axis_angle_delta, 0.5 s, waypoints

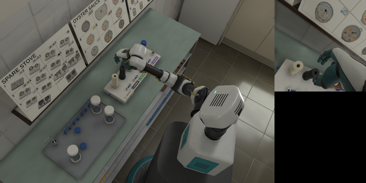R 498 -456 238, 0 0 -100, 90 -43 1, 45, tips 15 17 124, 24 77 125, 7 77 125, -10 40 66, -21 39 59. Base. Camera 233 439 1485, 8 -51 -86, -96 -28 8

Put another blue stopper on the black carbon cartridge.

position: 5.0 19.2 -4.6; rotation: 0.00 0.01 1.00 33.7; gripper: 4.5; thumb: 0.0 0.0 0.0; index: 0.0 0.0 0.0; ring: 0.0 0.0 -0.1; little: 0.0 0.0 -0.1
